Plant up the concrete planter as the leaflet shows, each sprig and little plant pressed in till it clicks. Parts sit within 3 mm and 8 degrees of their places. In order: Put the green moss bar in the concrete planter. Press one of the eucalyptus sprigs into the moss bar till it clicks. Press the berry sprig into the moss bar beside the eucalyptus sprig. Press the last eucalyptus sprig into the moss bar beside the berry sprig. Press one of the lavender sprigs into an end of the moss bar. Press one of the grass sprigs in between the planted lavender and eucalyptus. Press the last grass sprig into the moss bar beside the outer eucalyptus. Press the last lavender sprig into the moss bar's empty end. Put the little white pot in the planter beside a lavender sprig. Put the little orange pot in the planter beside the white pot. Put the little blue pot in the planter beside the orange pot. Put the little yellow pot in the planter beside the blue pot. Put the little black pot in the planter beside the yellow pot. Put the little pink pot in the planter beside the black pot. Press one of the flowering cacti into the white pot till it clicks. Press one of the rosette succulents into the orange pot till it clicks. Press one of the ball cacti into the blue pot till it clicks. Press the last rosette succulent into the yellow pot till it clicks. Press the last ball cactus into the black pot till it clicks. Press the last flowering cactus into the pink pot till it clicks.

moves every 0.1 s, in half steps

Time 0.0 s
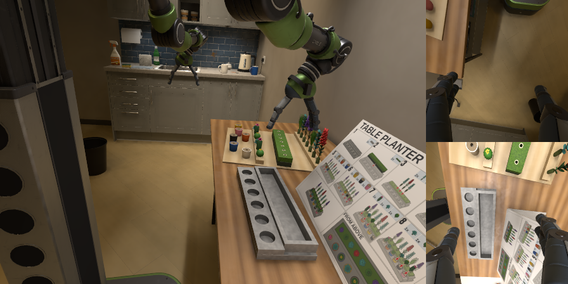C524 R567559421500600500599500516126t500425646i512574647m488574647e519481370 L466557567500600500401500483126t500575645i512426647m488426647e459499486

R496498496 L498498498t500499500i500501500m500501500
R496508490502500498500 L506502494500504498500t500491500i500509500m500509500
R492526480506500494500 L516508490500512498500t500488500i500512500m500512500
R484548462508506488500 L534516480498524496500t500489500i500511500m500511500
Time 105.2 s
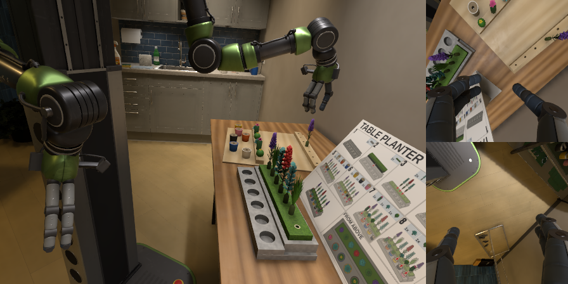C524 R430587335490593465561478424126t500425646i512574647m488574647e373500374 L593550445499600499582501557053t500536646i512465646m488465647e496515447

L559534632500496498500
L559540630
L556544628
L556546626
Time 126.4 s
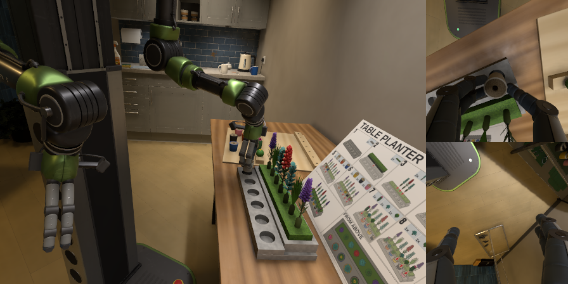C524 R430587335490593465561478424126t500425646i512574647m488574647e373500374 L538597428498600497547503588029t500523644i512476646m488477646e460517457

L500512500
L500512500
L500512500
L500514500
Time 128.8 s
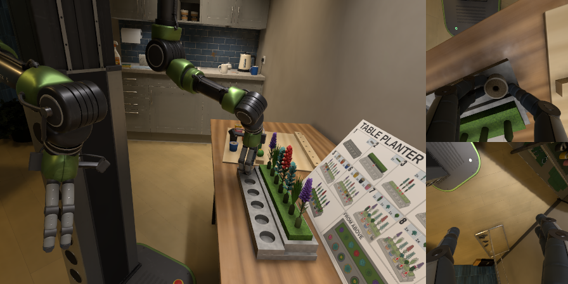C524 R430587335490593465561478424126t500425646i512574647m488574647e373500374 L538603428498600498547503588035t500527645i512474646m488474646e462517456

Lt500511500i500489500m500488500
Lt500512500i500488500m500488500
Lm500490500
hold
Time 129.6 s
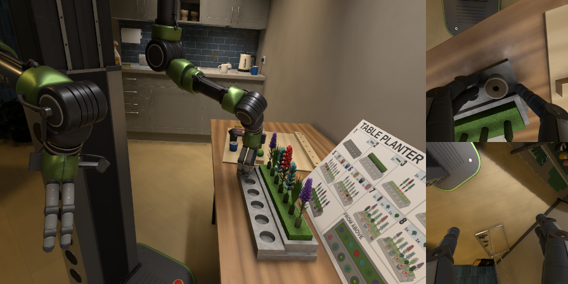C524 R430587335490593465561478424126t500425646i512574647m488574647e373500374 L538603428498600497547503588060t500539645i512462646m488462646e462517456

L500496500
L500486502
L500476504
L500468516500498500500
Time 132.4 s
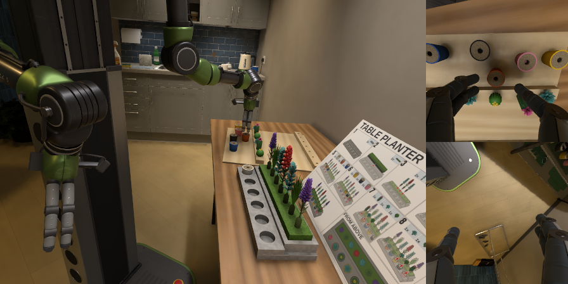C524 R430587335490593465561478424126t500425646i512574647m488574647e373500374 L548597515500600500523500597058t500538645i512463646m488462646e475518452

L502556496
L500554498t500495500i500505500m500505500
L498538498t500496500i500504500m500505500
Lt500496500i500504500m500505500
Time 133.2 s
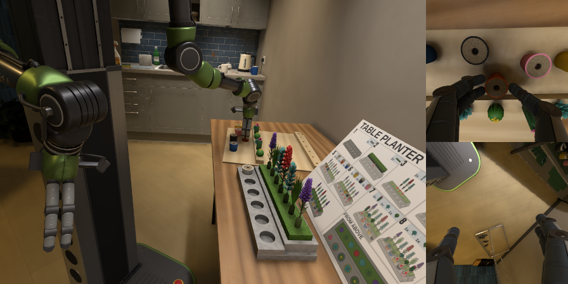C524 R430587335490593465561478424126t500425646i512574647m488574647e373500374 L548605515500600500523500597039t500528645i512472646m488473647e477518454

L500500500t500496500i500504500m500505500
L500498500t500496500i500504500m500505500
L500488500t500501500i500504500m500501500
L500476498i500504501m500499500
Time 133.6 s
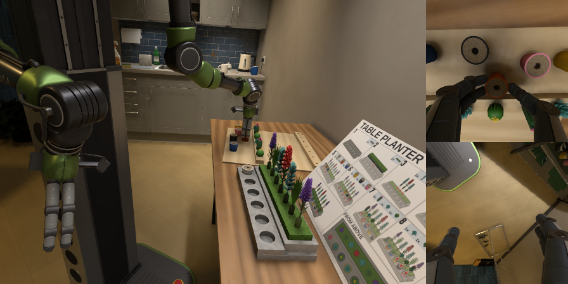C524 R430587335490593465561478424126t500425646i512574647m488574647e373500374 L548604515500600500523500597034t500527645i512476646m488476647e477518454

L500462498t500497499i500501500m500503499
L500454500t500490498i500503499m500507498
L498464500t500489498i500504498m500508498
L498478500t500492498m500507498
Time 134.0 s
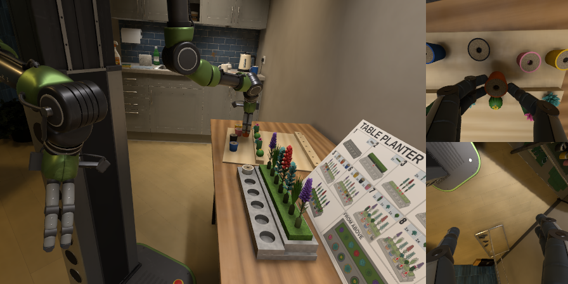C524 R430587335490593465561478424126t500425646i512574647m488574647e373500374 L548598515500600500523500597031t500524645i512476646m488477647e475518453

Lt500492498i500506498m500508498
Lt500491497i500507498m500509497
hold
Li500507498
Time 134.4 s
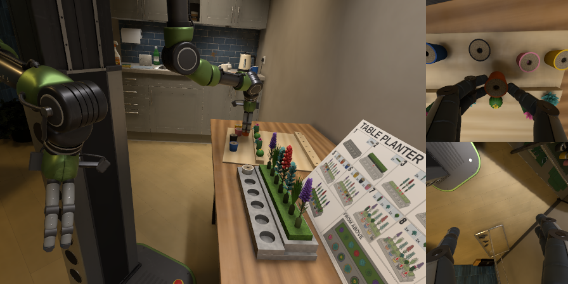C524 R430587335490593465561478424126t500425646i512574647m488574647e373500374 L548598515500600500523500597030t500524645i512476646m488477646e475518452

L498494488500500498500m500509498
L496486466500498498500
L492476434
L490462404498498498500
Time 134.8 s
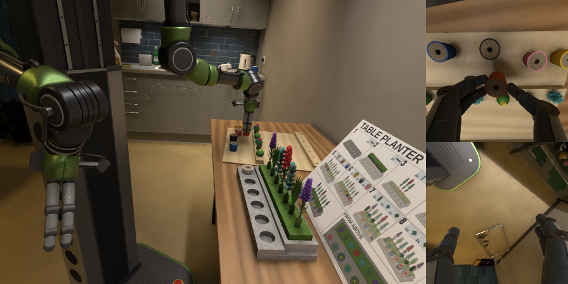C524 R430587335490593465561478424126t500425646i512574647m488574647e373500374 L548596510500600500522500597030t500524645i512476646m488477646e472518450

L486454380498498496500
L483450366498500496500t500489497i500509498m500511497
L483450360496502496500t500487496i500510497m500512496
L483454358496506498500i500511497m500513496
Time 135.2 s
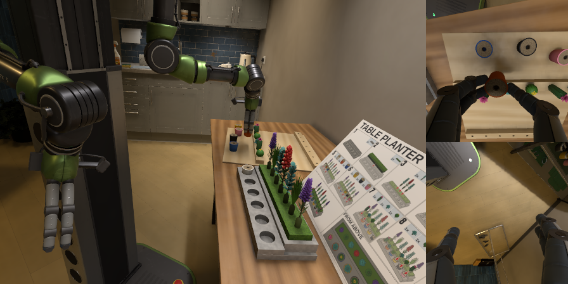C524 R430587335490593465561478424126t500425646i512574647m488574647e373500374 L546587487503600499522500597030t500524645i512477646m488477646e460517446

L483460358496508498500
L483470356496512498500m500512497
L483480352496516498500i500510497
L483488352494518498500
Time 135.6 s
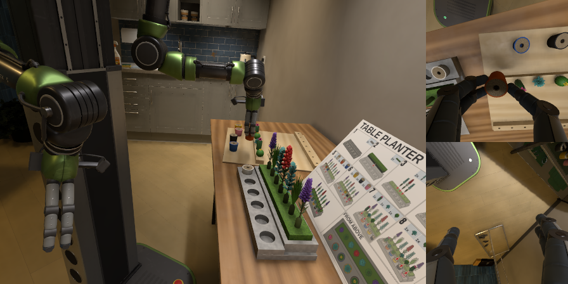C524 R430587335490593465561478424126t500425646i512574647m488574647e373500374 L543583463504600498529500596030t500524645i512477646m488477646e451516450

L483498350494520498500
L483508352494522498500
L483518352496524498500
L483528352496522498500
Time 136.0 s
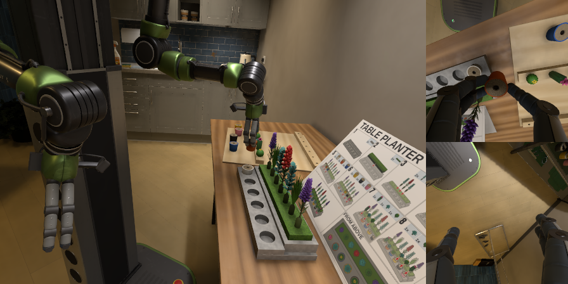C524 R430587335490593465561478424126t500425646i512574647m488574647e373500374 L541583443505600497539501592030t500524645i512477646m488477646e452515458

L483536354496520500500
L485542358496518500500
L488546378496516500500
L490546408
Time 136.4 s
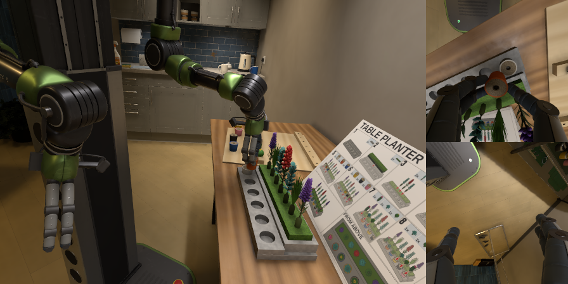C524 R430587335490593465561478424126t500425646i512574647m488574647e373500374 L539591418506600495549502587030t500524645i512477646m488477646e461517459

L492538440498506500500
L496524470
hold
hold
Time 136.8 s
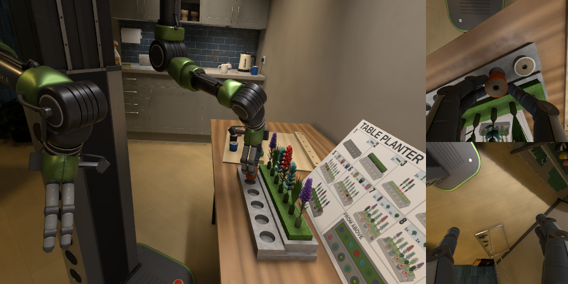C524 R430587335490593465561478424126t500425646i512574647m488574647e373500374 L538595413505600495550502586030t500524645i512477646m488477646e465517457

L500500498
hold
hold
L500502500
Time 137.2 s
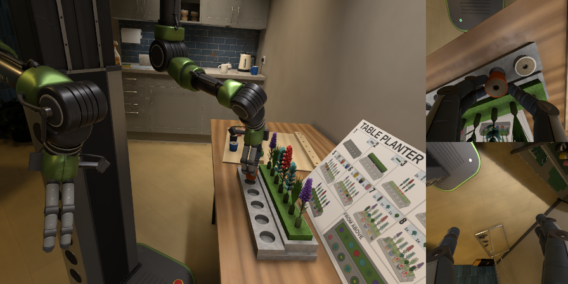C524 R430587335490593465561478424126t500425646i512574647m488574647e373500374 L538595412505600494551502586030t500524645i512477646m488477646e465517457

L500506500498502502500
L498510500
L498510502
L498510502
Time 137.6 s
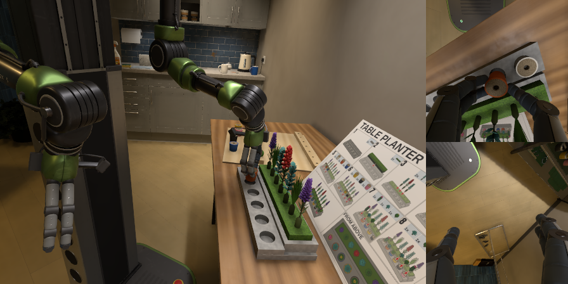C524 R430587335490593465561478424126t500425646i512574647m488574647e373500374 L538596413504600493551503586030t500524645i512477646m488477646e465517457

L500510500
L500512500
L500512500
L500514500
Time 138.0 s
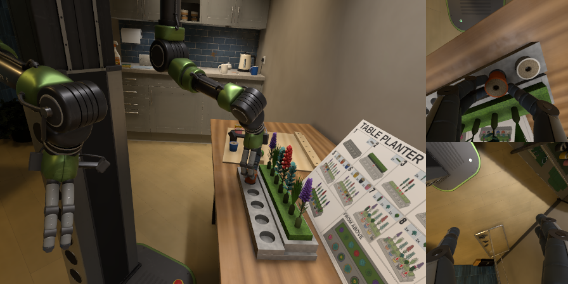C524 R430587335490593465561478424126t500425646i512574647m488574647e373500374 L538598412504600493551503586030t500524645i512477646m488477646e465517456

L498514500
L498514500
L498512500
L500514502
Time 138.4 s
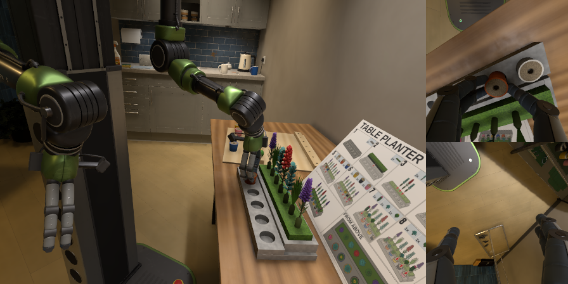C524 R430587335490593465561478424126t500425646i512574647m488574647e373500374 L538601412504600493551503586030t500524645i512477646m488477646e466517456

L500514502
L500514502
L500512500
L500514500
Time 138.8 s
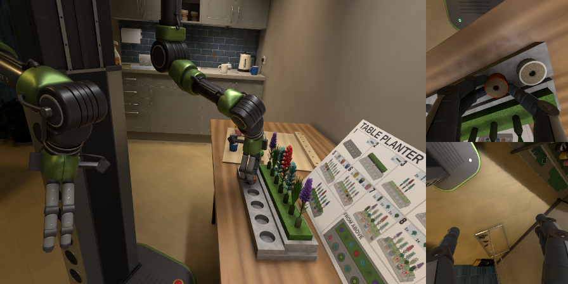C524 R430587335491593465561478424126t500425646i512574647m488574647e373500374 L538603413504600493551503586030t500524645i512477646m488478646e466518455

L500514500
L500498500
hold
hold
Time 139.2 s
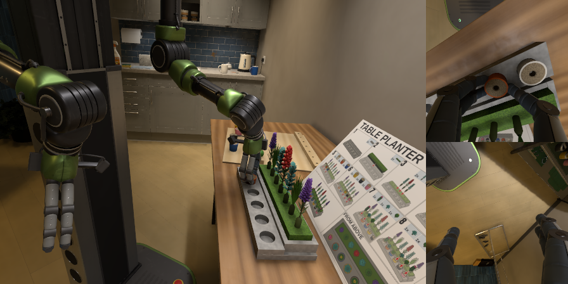C524 R430587335491593465561478424126t500425646i512574647m488574647e373500374 L538603413504600493551503586029t500524644i512477646m488478646e466518455

hold
hold
hold
Lt500492498i500507498m500508498
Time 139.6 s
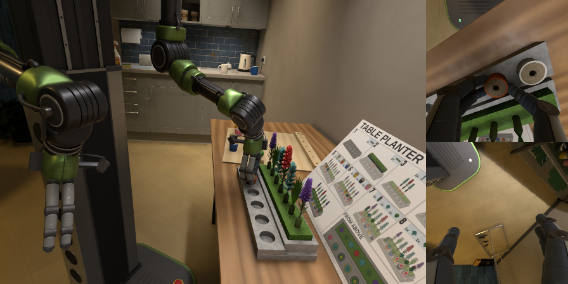C524 R430587335490593465561478424126t500425646i512574647m488574647e373500374 L538603412504600493551503586030t500524644i512477646m488478647e466518455

Lt500498500i500502500m500502500
Lt500501500i500499500m500499500
Lt500502500i500498500m500498500
Lt500503500i500496500m500497500
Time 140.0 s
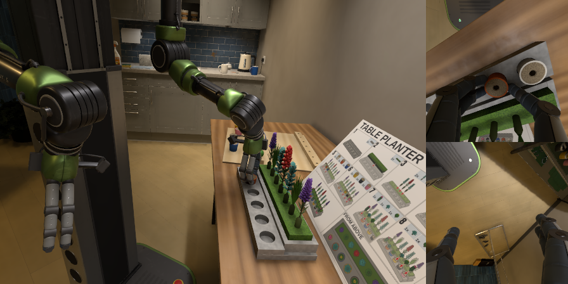C524 R430587335490593465561478424126t500425646i512574647m488574647e373500374 L538603412504600493551503586034t500526645i512475646m488476647e466518455

Lt500505500i500494500m500493500
Lt500506500i500494500m500493499
Lt500504500
Lm500498500
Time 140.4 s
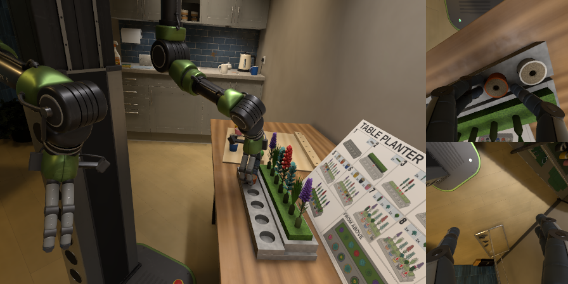C524 R430587335490593465561478424126t500425646i512574647m488574647e373500374 L538603412504600493551503586046t500532645i512469646m488469646e466518455

hold
hold
L498498500
L498494500
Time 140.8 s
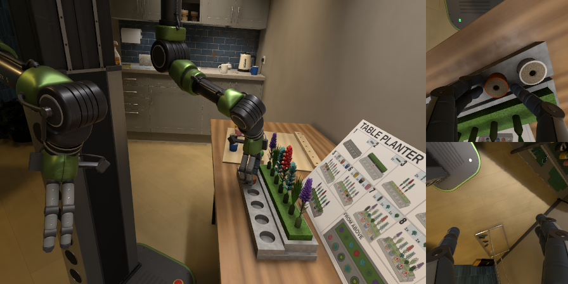C524 R430587335490593465561478424126t500425646i512574647m488574647e373500374 L538602412504600493551503586046t500532645i512469646m488469647e466518455

L498484500
L498472506500498502500
L496464524500492502500
L496462548500484502500
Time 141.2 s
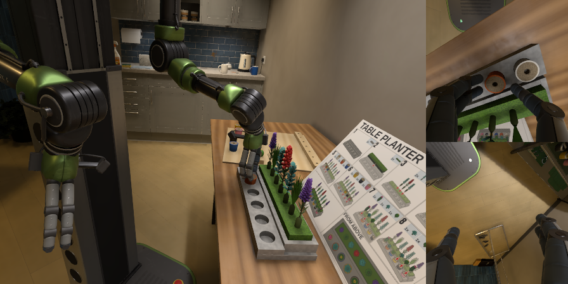C524 R430587335490593465561478424126t500425646i512574647m488574647e373500374 L538599413504600493550504586046t500532645i512469646m488469647e465517456

L492466580502470504500
L488472604502460504500
L486478618502454504500
L486482620502452504500
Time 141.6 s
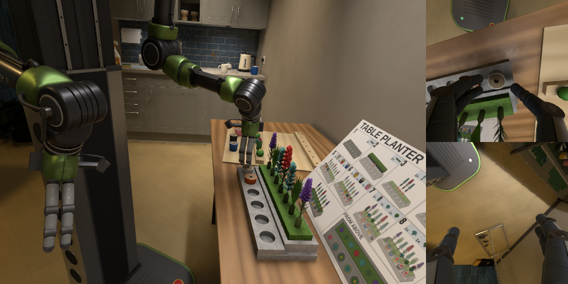C524 R430587335490593465561478424126t500425646i512574647m488574647e373500374 L536594431503600494529505595046t500532645i512469646m488469647e458516459

L488486616502450504500
L488490614504450504500
L488492610504450504500
L488494608504450504500
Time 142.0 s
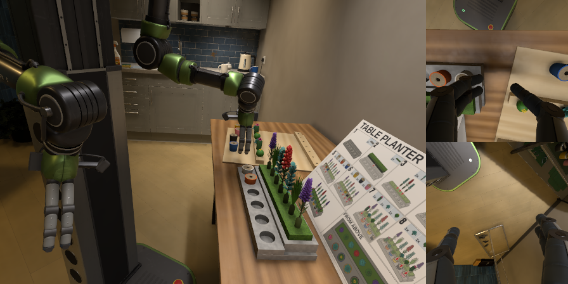C524 R430587335491593465561478424126t500425646i512574647m488574647e373500374 L534592447502600495505504600046t500532645i512469646m488469647e452516456

L488496606504450502500
L488496604504448502500
L488498604504448502500
L490500606504450504500
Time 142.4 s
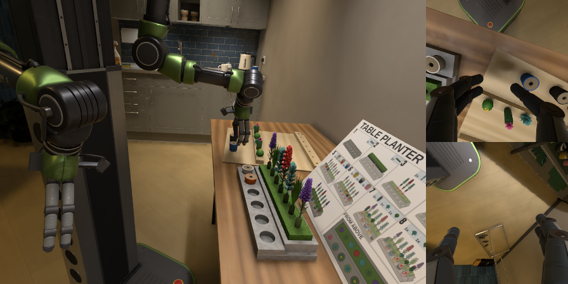C524 R430587335491593465561478424126t500425646i512574647m488574647e373500374 L532591466501600497473503596046t500532645i512469646m488469647e452516451

L490504606506450504500
L490510602506454502500
L492518584504462502500
L494520562502474502500
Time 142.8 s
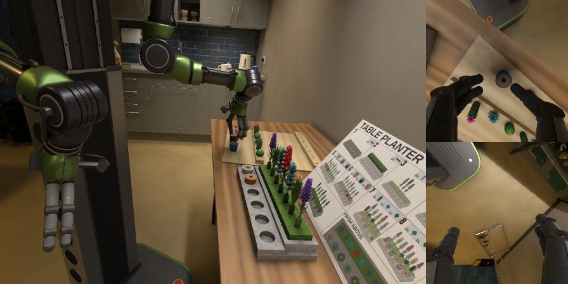C524 R430587335491593465561478424126t500425646i512574647m488574647e373500374 L531593481500600499451501587046t500532645i512469646m488469647e457517447

L496516536
L498508516502494500500
hold
L500500502
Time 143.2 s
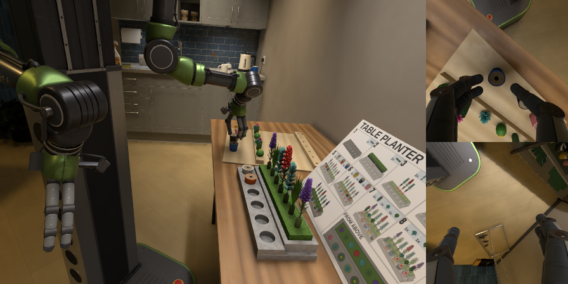C524 R430587335490593465561478424126t500425646i512574647m488574647e373500374 L530595485500600499447501585046t500532645i512469646m488469647e460517447

hold
hold
L500516500
L502536500
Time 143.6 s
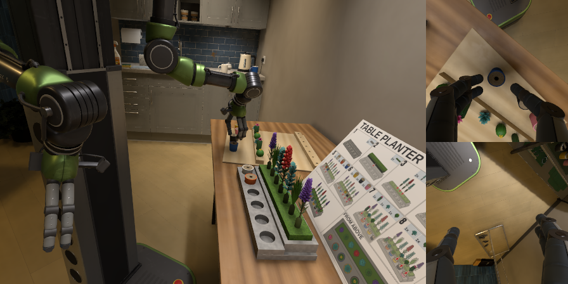C524 R430587335491593465561478424126t500425646i512574647m488574647e373500374 L530595485500600499447501585046t500532645i512469646m488469647e460517447

L502552500
L502556500502500500500
L500544500
L500526500
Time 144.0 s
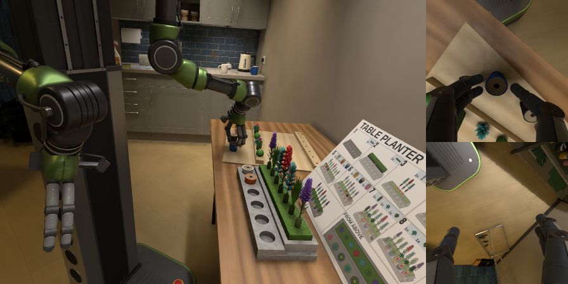C524 R430587335491593465561478424126t500425646i512574647m488574647e373500374 L531604485500600500447500585046t500532645i512469646m488469647e463517448

hold
L500502500500500500500
hold
hold
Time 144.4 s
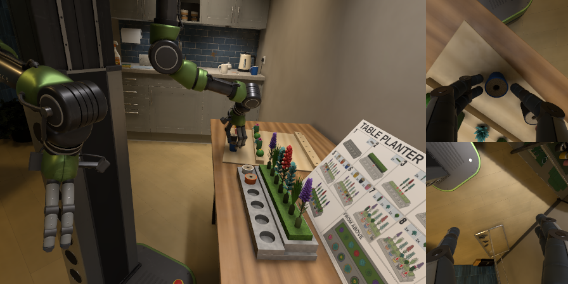C524 R430587335490593465561478424126t500425646i512574647m488574647e373500374 L531605485500600500447500585046t500532645i512469646m488469647e463517448

Lt500496501i500504501m500505500
hold
Lt500496500i500505500m500505500
Lt500495500i500506500m500505500
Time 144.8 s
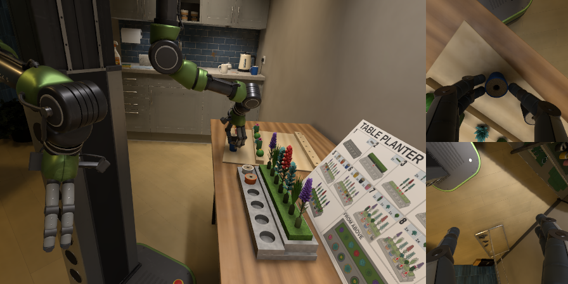C524 R430587335490593465561478424126t500425646i512574647m488574647e373500374 L531605485500600500447500585039t500528646i512472647m488473647e463517448

Lt500494500i500506500m500505500
Li500505500m500505500
Lt500499500i500501500m500501500
Lt500493497i500505498m500505498
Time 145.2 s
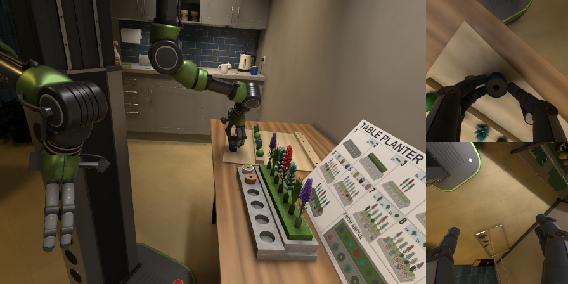C524 R430587335490593465561478424126t500425646i512574647m488574647e373500374 L531605485500600500447500585032t500525646i512476647m488476647e463517448

Lt500487495i500510497m500509497
Lt500484494i500513496m500512496
L500496500
L500488500
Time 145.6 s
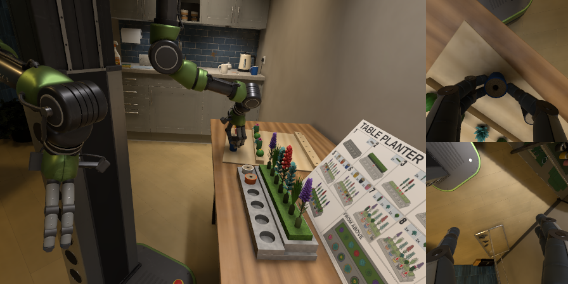C524 R430587335490593465561478424126t500425646i512574647m488574647e373500374 L531605485500600500447500585029t500523644i512476647m488477646e463517448

L500474500t500487496
L498460500
L498456500
L498466500
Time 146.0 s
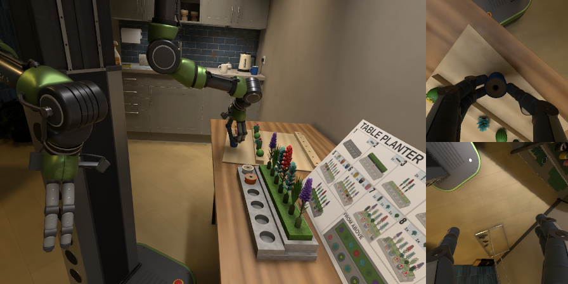C524 R430587335490593465561478424126t500425646i512574647m488574647e373500374 L531599485500600500447500585029t500523645i512476647m488477646e461517447

hold
hold
hold
hold
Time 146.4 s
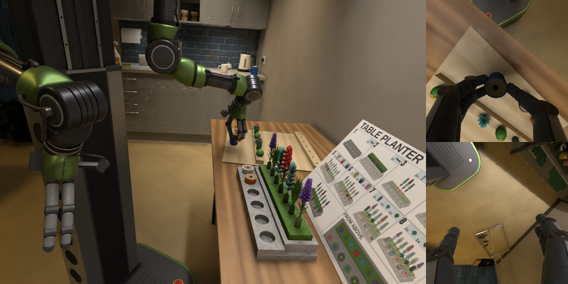C524 R430587335490593465561478424126t500425646i512574647m488574647e373500374 L531598485500600500447500585029t500523645i512476647m488477646e461517447

L502486482500506500500
L504474462500514500500
L506468430498526502500
L508468408498536502500
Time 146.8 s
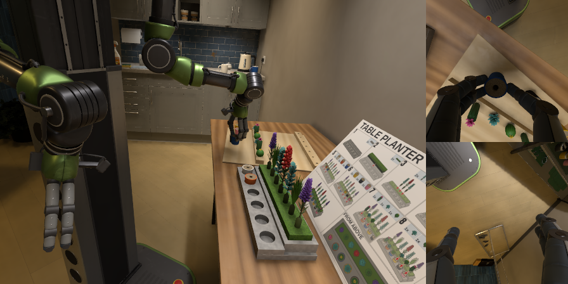C524 R430587335490593465561478424126t500425646i512574647m488574647e373500374 L532594478500600500455500589029t500523645i512476647m488477646e458517448

L508472392498544502500
L510476386498546500500
L510482386496548500500
L510484386496548500500
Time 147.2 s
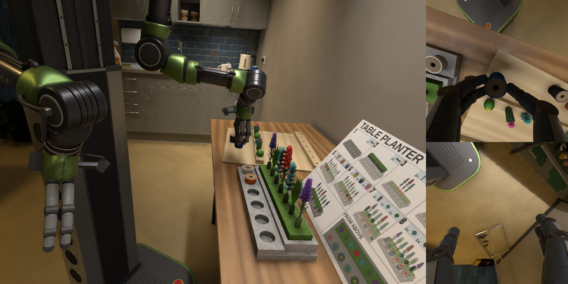C524 R430587335490593465561478424126t500425646i512574647m488574647e373500374 L533590462499600500476500597029t500523645i512476647m488477646e454516452

L510486386496548500500
L510486384496550500500
L510486382496550500500
L512488378496550500500
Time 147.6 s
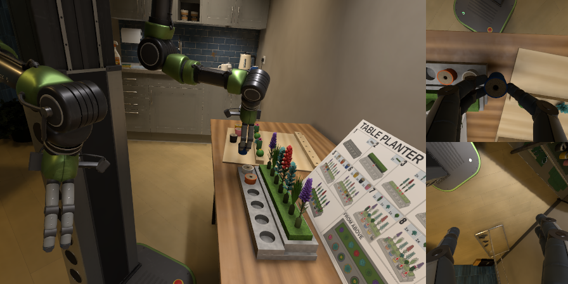C524 R430587335490593465561478424126t500425646i512574647m488574647e373500374 L535588441499600499507501600029t500523645i512476647m488477646e456516456

L512490372496548502500
L511492364496548502500
L511494360496546500500
L511502358496544500500
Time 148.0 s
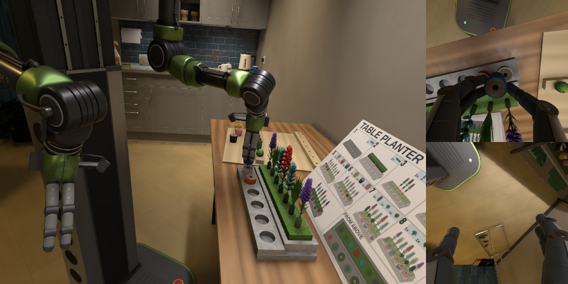C524 R430587335490593465561478424126t500425646i512574647m488574647e373500374 L537587420498600499533502594029t500523645i512476647m488477646e464517456

L511514362498540500500
L510528372498534500500
L508538402498524500500
L504544436498514500500
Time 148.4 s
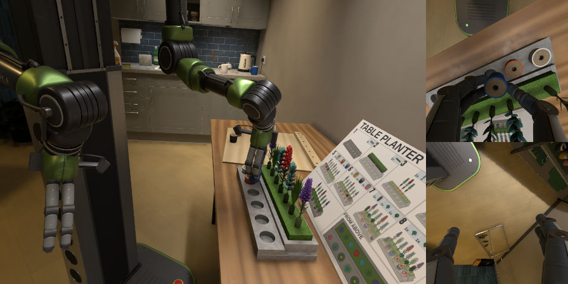C524 R430587335490593465561478424126t500425646i512574647m488574647e373500374 L539591400498600499549502587029t500523644i512476647m488477646e473518449

L502532468
L500518488
hold
hold
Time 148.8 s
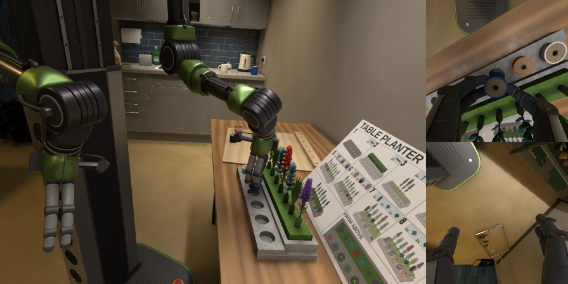C524 R430587335490593465561478424126t500425646i512574647m488574647e373500374 L539595398498600499551502586029t500523645i512476647m488477646e476518446

hold
L500500500
L500504500i500514495m500512496
L500508500498500502500
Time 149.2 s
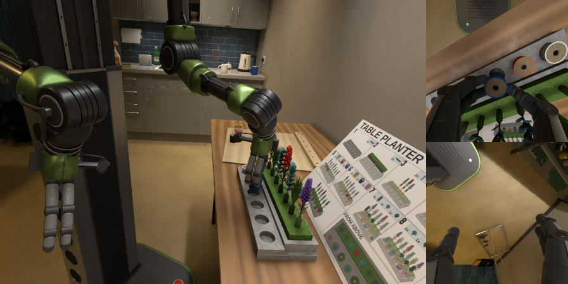C524 R430587335490593465561478424126t500425646i512574647m488574647e373500374 L539595398498600498551502586029t500523645i512477646m488477646e476518446

L498510502
L498512502
L498512502
L498512502
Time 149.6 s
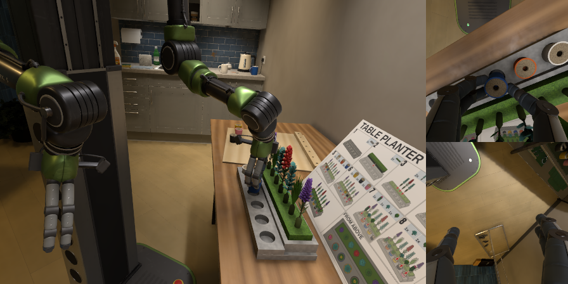C524 R430587335490593465561478424126t500425646i512574647m488574647e373500374 L539597398497600498551504586029t500523645i512477646m488477646e476518446

L498512502
L498512502
L498512500
L500514500
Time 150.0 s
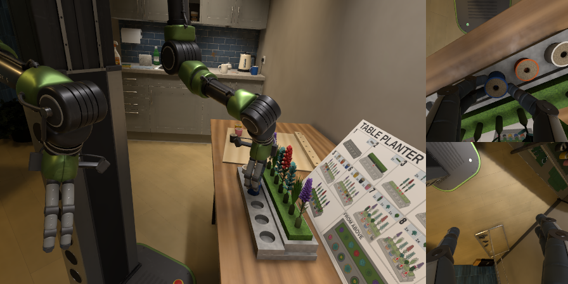C524 R430587335490593465561478424126t500425646i512574647m488574647e373500374 L539599398497600498550504586029t500523645i512477646m488477646e476518445

L500514500
L500514502
L498512502
L498512500
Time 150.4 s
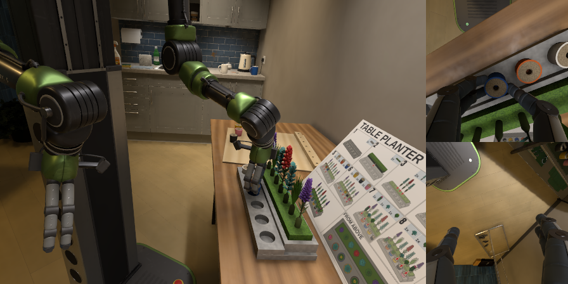C524 R430587335490593465561478424126t500425646i512574647m488574647e373500374 L539602398497600498550504586029t500523645i512477646m488477646e477518445

L498514500
L500514500
L500514500
L500500500
